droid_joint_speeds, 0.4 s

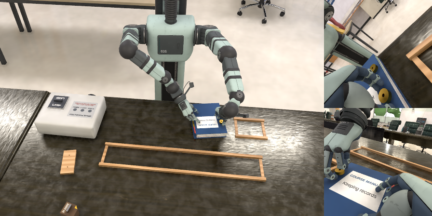R joints 111 3 51 102 15 29 11, 492 143 44, -4 65 -76, 100 7 2, 34, tips 17 8 105, 15 73 106, 5 37 61, -8 34 54. L joints 108 12 2 47 -34 -99 -144, 523 264 50, 0 0 -100, 99 17 0, 35, tips 13 -15 104, 20 -63 105, 6 -63 105, -8 -34 55. Torso joints 592. Base. Camera 1559 -21 1170, -71 -1 -71, -2 100 0

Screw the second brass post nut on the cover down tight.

[0.00, 0.00, 0.00, 0.00, 0.00, 0.00, 0.00, 0.53, 0.000, 0.000, 0.000, 0.000, 0.000, 0.000, 0.000, 0.000, 0.000, 0.000, 0.000, 0.000, 0.34, 0.60, 0.39, 0.70, 0.66, 0.88, 1.03, 0.56, 0.000, 0.000, 0.000, 0.000, 0.000, 0.000, 0.000, 0.000, 0.000, 0.000, 0.000, 0.000, 0.000, 0.000, 0.000, 0.000]
